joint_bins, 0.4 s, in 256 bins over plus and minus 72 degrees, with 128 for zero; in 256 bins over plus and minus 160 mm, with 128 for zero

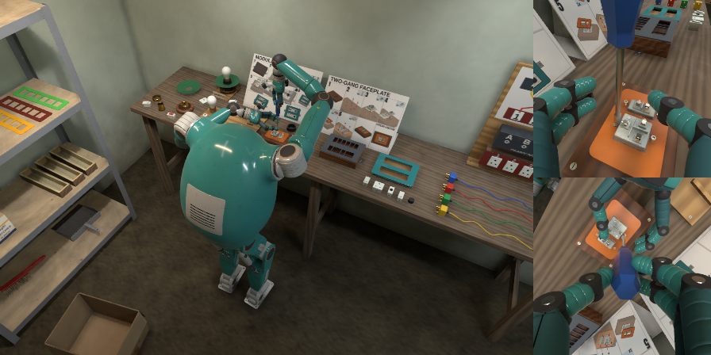R joints 114 26 -67 72 96 -99 29, 494 59 1042, 1 1 -100, 73 68 1, 15, tips 0 -16 145, 12 17 146, -12 16 146. L joints 31 38 -13 113 82 -52 51, 491 68 914, 37 -87 -33, -92 -39 -1, 50, tips 0 34 146, 12 -33 147, -12 -33 147. Torso joints 450. Base. Camera -874 -666 2171, 59 34 -73, 50 -87 0

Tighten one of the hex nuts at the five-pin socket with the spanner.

127 127 130 126 126 127 43 1 128 128 128 128 128 128 128 128 128 128 128 128 128 128 128 128 100 128 128 128 128 128 128 128 128 128 128 128 128 128
